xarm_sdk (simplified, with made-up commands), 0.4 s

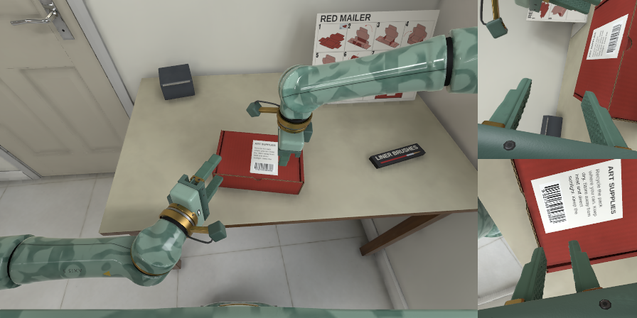R 474 -111 141, 1 0 -100, 99 -11 1, 27. L 406 51 179, 89 -44 -14, -15 0 -99, 59. Base. Head 0 55. Camera 129 1 619, 57 0 -82, 0 -100 0
right.set_servo_cartesian([474.2, -111.1, 141.4, 179.6, -0.1, 83.9])
right.set_gripper_position(212)
left.set_servo_cartesian([405.6, 51.4, 178.9, -98.0, -3.9, -115.9])
left.set_gripper_position(459)
base.move(0.0, 0.0, 0.0)
head.move(0.0, 54.9)

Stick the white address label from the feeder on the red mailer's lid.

right.set_servo_cartesian([443.5, -183.3, 163.7, 180.1, -0.1, 83.9])
right.set_gripper_position(442)
left.set_servo_cartesian([406.1, 54.4, 181.3, -97.9, -3.9, -115.9])
base.move(0.2, -0.1, 0.0)
head.move(0.2, 55.0)
